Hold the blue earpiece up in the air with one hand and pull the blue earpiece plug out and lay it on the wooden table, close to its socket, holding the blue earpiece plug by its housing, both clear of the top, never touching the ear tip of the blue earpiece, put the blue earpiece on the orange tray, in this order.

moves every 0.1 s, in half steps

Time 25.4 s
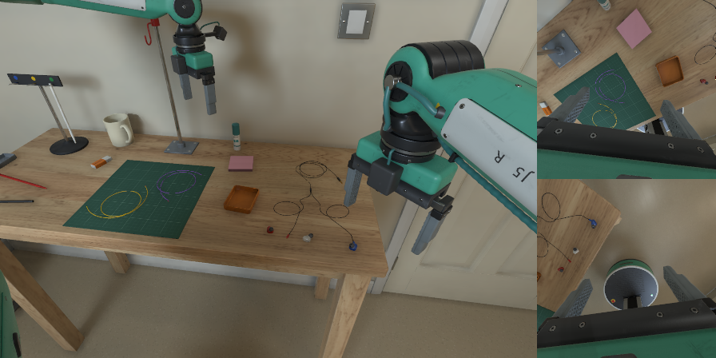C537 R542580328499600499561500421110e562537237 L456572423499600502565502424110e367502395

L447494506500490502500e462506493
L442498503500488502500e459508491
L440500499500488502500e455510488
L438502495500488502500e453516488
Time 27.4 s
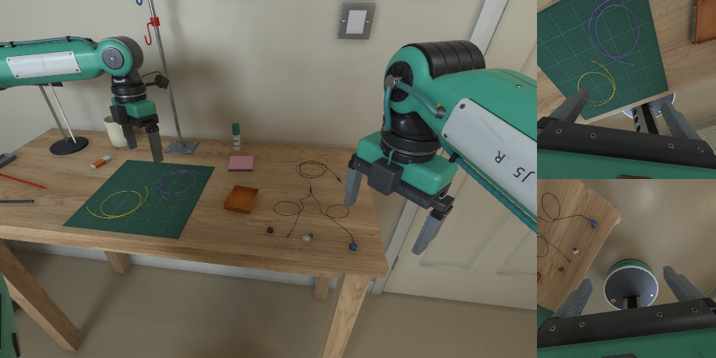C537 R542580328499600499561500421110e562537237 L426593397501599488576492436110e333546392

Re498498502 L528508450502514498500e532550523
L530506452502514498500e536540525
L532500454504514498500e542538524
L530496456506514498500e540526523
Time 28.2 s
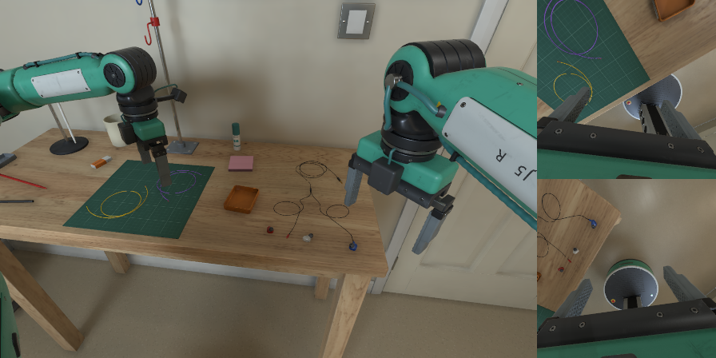C537 R542580328499600499561500421110e562536237 L438594380500600494562496422110e348557401

L514494475506508500500e531506515
L512494479506508500500e527504512
L509494483504506500500e521504510
L505494486504504500500e517502507
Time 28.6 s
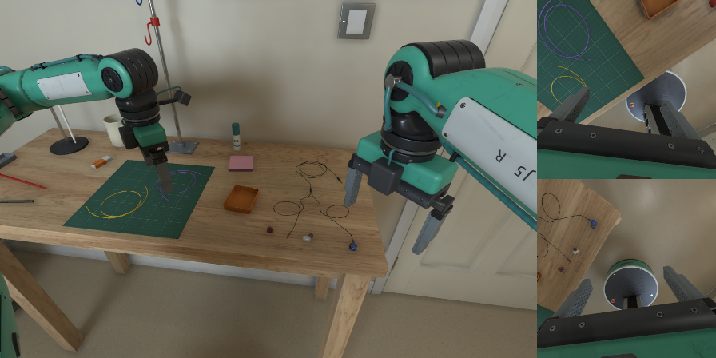C537 R542580328499600499561500421110e562536237 L440593376500600498558499418110e354558403

L503496490504504498500
L503498492
hold
hold
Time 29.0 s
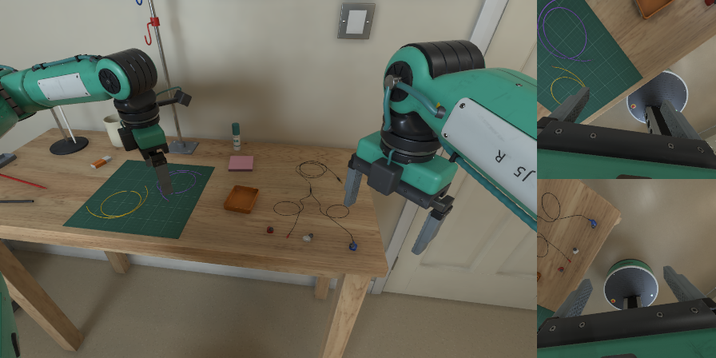C537 R542580328499600499561500421110e562536237 L441593375500600500556500417110e355558403

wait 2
L500496496
hold
L498496496
hold
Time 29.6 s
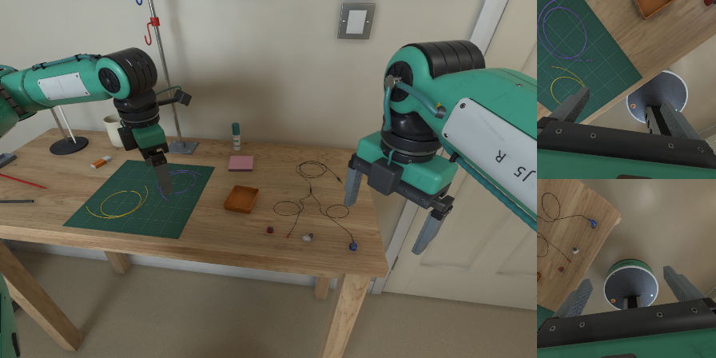C537 R542580328499600499561500421110e562536237 L441592375500600500556500417110e355558403

hold
L500498496
R502500496502500502460 L510500495500500500460
R510502495504498504460 L535504491500500500460
R523506492507496509460 L563510485500500500460
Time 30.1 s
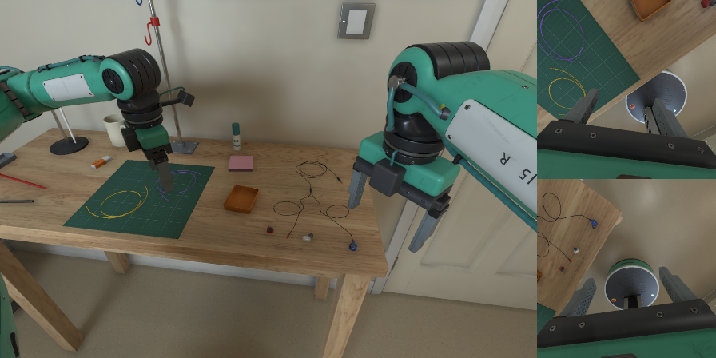C537 R543581327498600501561502421087e562537236 L444593374500600500556500417074e360560405

R533510491511496515460 L588514479500500502460
R539510491515496517460 L600516476500500500477e623526518
R541510491514494519470 L604518474e615504514
R539508489514494519500 L604516476e612488507
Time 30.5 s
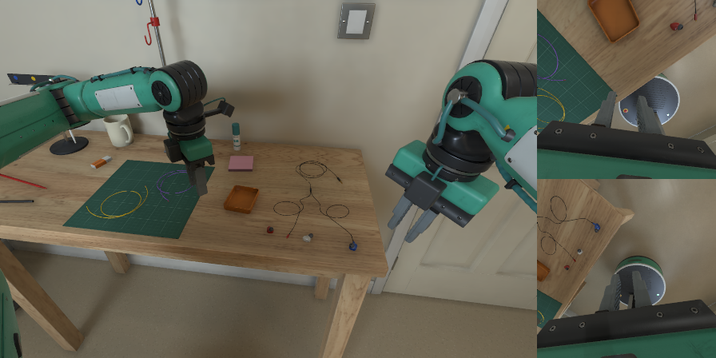C537 R551583326485598509563517424018e564543229 L465597370500600499556500417032e384565409

R537508489515494517500 L602516478e610492499
R539510489515494517500 L602516478e609504491
R539510491514494519500 L606518477
R537508491513494517500 L606518477
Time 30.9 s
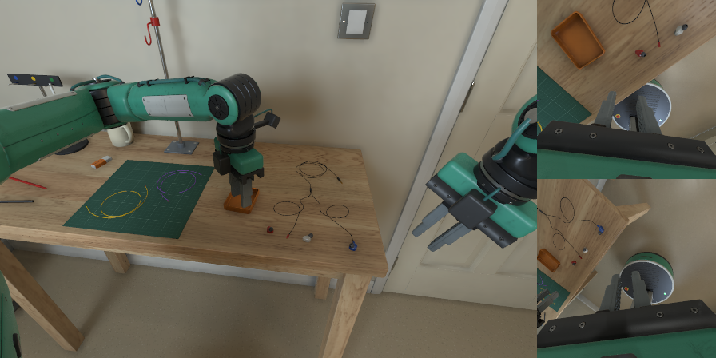C537 R560586324471594519563534430018e565550223 L488601365499600500556500417032e408565408

R531506492511494515500 L604518478
R525506494509496513500 L602516478
R518502495507498509500 L602516478
R510502495506498504500 L604516478
